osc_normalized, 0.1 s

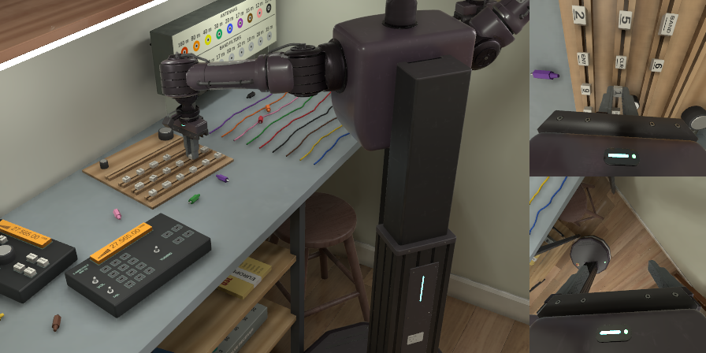R 326 -394 329, 0 0 -100, 0 -100 0, 110. L 483 431 35, 0 0 -100, 85 52 0, 15. Base. Camera -1244 736 1038, 81 -25 -53, -31 -95 -3

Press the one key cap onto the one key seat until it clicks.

[0.000, 0.000, 0.000, 0.000, 0.000, 0.000, -1.00, 0.001, 0.003, 0.041, 0.000, 0.000, 0.000, 1.00, 0.000, 0.000, 0.000]
